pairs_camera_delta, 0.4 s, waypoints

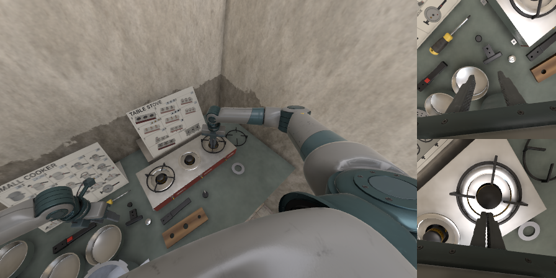R 28 41 888, 0 62 78, 99 9 -7, 5. L -417 335 583, 0 62 79, 100 -8 6, 53. Base. Camera 853, 0 -62 -78

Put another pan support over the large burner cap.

R: position x=+1 y=+6 z=+7 rotation rx=+0.5 ry=+0.1 rz=+0.0 grip=+20 | L: position x=+0 y=+0 z=+0 | base forward=+0 left=+0 turn_left=+0.0
